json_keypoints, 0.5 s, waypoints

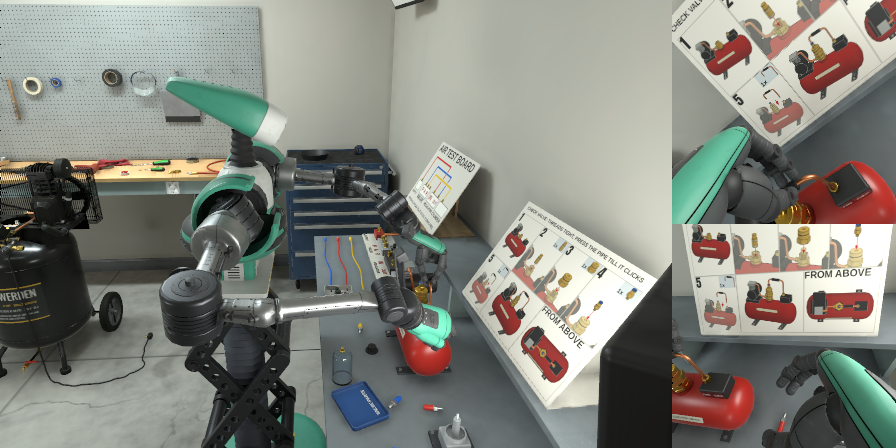R 422 -352 265, 0 64 -77, 98 -14 -12, 48, tips 15 16 125, 24 79 125, 7 78 125, -10 40 66, -21 39 60. L 488 -145 277, 1 0 -100, -100 -1 -1, 4, tips 15 -36 125, 24 -55 126, 7 -55 125, -10 -40 64, -21 -39 58. Base. Camera 184 -1119 818, 6 93 -37, 100 -6 0
{"right": {"points": [422.0, -429.0, 357.6, 388.6, -347.4, 269.4, 455.2, -356.7, 261.6], "thumb": [14.9, 15.6, 124.5], "index": [24.0, 78.6, 125.0], "middle": [6.7, 78.0, 125.3], "ring": [-10.2, 40.2, 66.0], "little": [-21.0, 38.9, 59.6]}, "left": {"points": [486.8, -145.7, 396.6, 475.5, -145.6, 276.5, 499.6, -145.3, 276.7], "thumb": [14.5, -36.2, 124.8], "index": [24.3, -55.3, 126.2], "middle": [6.7, -55.1, 125.1], "ring": [-9.8, -40.1, 63.7], "little": [-20.9, -39.0, 57.5]}, "base": [0.0, 0.0, 0.000]}

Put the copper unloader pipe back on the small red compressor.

{"right": {"points": [422.8, -429.3, 357.1, 389.6, -347.6, 269.0, 456.3, -357.1, 261.1], "thumb": [15.0, 15.4, 124.5], "ring": [-10.2, 40.2, 66.2], "little": [-21.5, 39.1, 59.4]}, "left": {"points": [486.8, -146.9, 384.7, 477.0, -146.6, 264.7, 496.9, -146.4, 264.7], "thumb": [15.8, -47.2, 122.2], "index": [23.4, -51.0, 124.2], "middle": [6.3, -51.0, 123.4], "ring": [-9.9, -40.2, 63.6], "little": [-20.6, -39.0, 57.4]}, "base": [0.2, 0.1, 0.000]}
